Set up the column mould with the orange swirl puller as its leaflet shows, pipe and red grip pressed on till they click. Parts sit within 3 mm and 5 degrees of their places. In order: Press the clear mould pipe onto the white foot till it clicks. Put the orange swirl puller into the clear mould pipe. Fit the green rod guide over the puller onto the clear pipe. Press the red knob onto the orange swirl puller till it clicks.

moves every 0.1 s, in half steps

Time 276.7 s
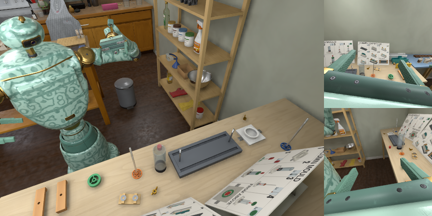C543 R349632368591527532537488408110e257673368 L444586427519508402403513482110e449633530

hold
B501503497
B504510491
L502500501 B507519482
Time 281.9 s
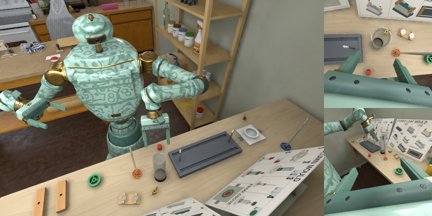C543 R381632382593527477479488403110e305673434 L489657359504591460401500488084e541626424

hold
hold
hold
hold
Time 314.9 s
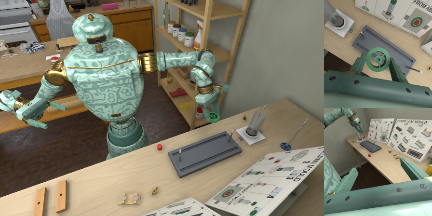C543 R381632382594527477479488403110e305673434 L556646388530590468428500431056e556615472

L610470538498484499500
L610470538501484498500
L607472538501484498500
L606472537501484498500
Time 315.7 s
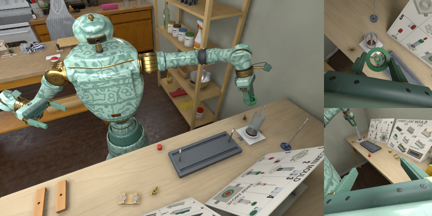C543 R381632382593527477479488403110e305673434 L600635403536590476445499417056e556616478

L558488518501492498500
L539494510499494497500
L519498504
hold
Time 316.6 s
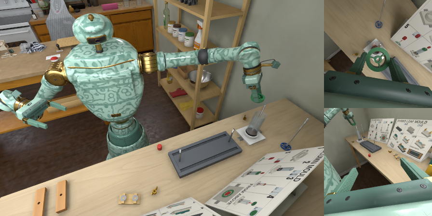C543 R381632382593527477479488403110e305673434 L607634404537590477447500415056e556615475

L532504478
L534504475
L532504478
L523502484
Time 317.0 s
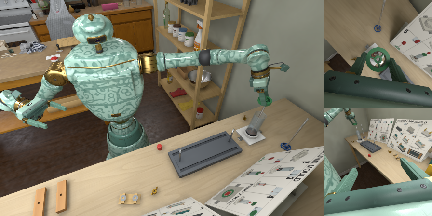C543 R381632382593527477479488403110e305673434 L614636400537590477447500415056e556613468

L512506494
L504510498
L501514503
L499518502
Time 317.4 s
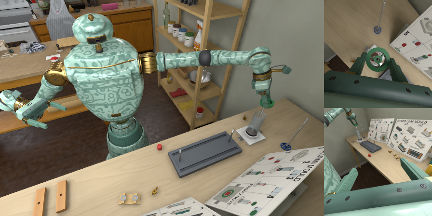C543 R381632382593527477479488403110e305673434 L616638399537590477447500415056e556613467

L499528502
L500536500
L499544502
L501546503
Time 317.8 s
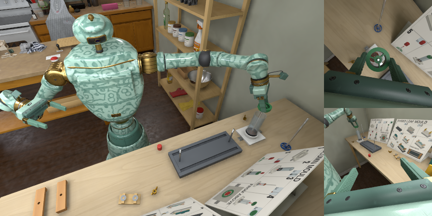C543 R381632382593527477479488403110e305673434 L616645399537590477447500415056e556615469

L501538503
L499526502
L499512502
L499504502
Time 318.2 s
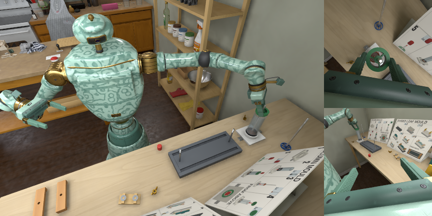C543 R381632382593527477479488403110e305673434 L616652399537590477447500415056e556616471

hold
hold
hold
L500502500500500500506
L502508501
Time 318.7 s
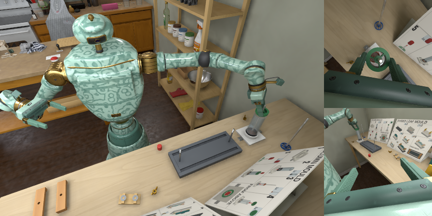C543 R381632382593527477479488403110e305673434 L616652399537590477447500415057e556616471

L502512501
L500512500
L500512500
L500510500
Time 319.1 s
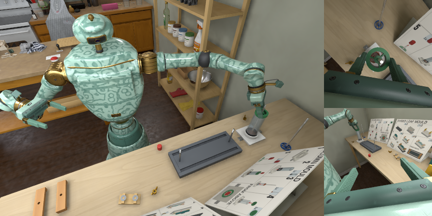C543 R381632382593527477479488403110e305673434 L616655399537590477447500415057e556617471

L499510502
L499508502
hold
hold
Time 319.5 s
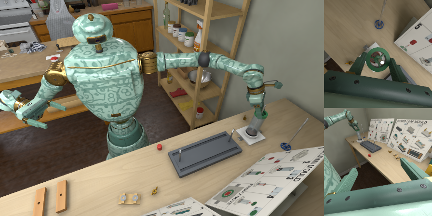C543 R381632382593527477479488403110e305673434 L616656399538590477447500415057e556617472

L500504500499500502523
hold
hold
hold
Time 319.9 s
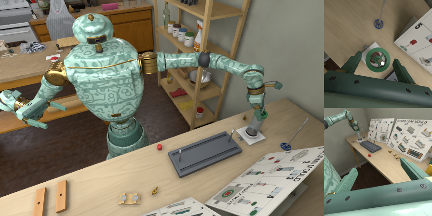C543 R381632382593527477479488403110e305673434 L616657399537590476447499415080e556617472

L498488503
L494474505
L483460507500502500500
L467456506503508499500
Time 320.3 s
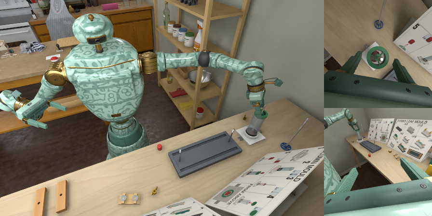C543 R381632382593527477479488403110e305673434 L614652400537590476447499415080e556616473

L443466502503516499495
L415486497503524502500
L398504492503526502496
L392518491503528502500
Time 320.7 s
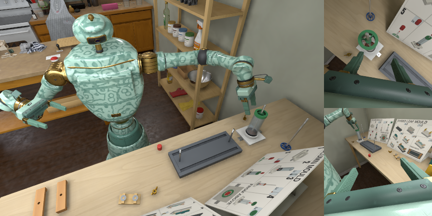C543 R381632382593527477479488403110e305673434 L598648399533590473435501424072e556617480

L390526490502528504497
L390530490504528505500
L391532488504526505500
L390534487503526502500e501508506
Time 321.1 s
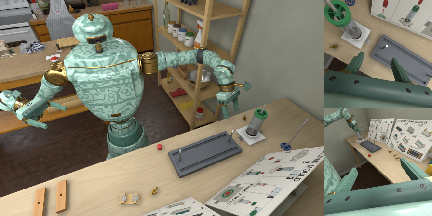C543 R381632382593527477479488403110e305673434 L576654397526591469421502438069e555618485

L390534487503524502495e503508499
L391534488502522504500
L394534487502522504500
L393536486502522504500
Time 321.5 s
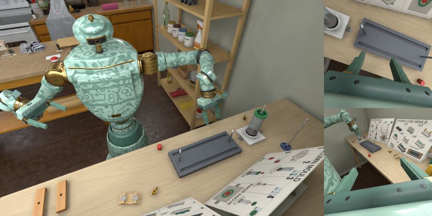C543 R381632382593527477479488403110e305673433 L554661394520592467412502452064e555619483

L393536486502520504496
L393536486503518502500
L393536486503518502500
L394536485501518503500e505496437
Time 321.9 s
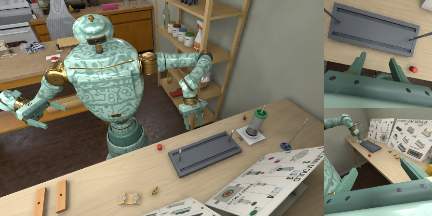C543 R381632382593527477479488403110e305673433 L531668391515593466407502464060e556619474

L397536487501518503496e499494431
L395534486502518501500e497498420
L398536485503518502500e493504415
L398536485502518504500e483504408
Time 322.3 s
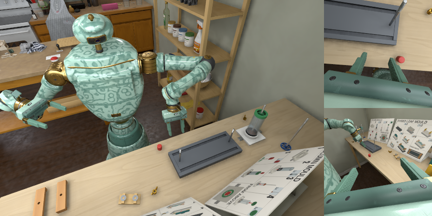C543 R381632382593527477479488403110e305673434 L509676388509593466403501476056e555618457

L404536487501516503497e482510414
L418532489502514501500e479516422
L440526492502510501500e479512439
L461520493501508503500
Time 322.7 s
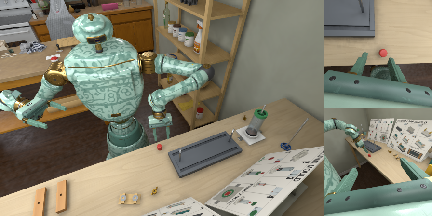C543 R381632382593527477479488403110e305673434 L492683386505594466401501486053e551621441

L480510494
L491504499500502500500
hold
hold
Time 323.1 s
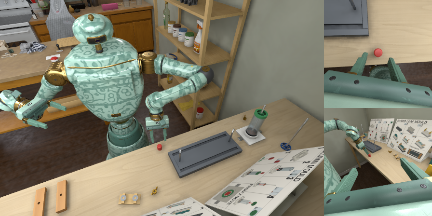C543 R381632382593527477479488403110e305673434 L489685385504594466401500488053e550621438

hold
L502514497
L501530491
L500540486
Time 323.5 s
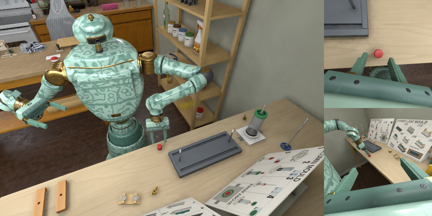C543 R381632382593527477479488403110e305673434 L489688384504594466401500488053e549623437

L501540484
L502532490
L502520494
hold
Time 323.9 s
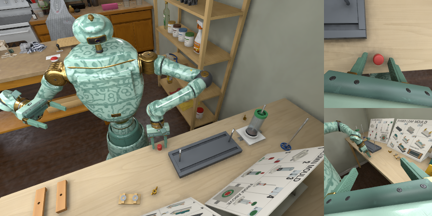C543 R381632382593527477479488403110e305673434 L490695381504594466401500488053e548626436

L498502499
hold
L500500500500500500460
L502500501500500500460
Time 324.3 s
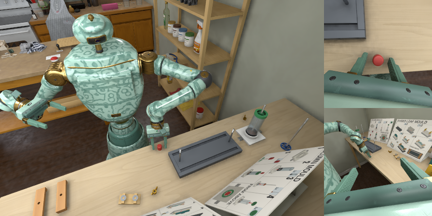C543 R381632382593527477479488403110e305673434 L490695381504594466401500488047e548627435

L502500501500500500460
L499500502500500500490
L499500502500500500490
L499500502500500500490
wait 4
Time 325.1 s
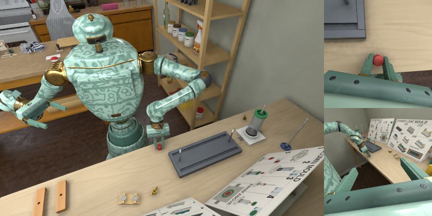C543 R381632382593527477479488403110e305673434 L490695381504594466401500488025e548627435

L500482500
L502460501500498500500
L513434502500490500500
L531422504500482500500
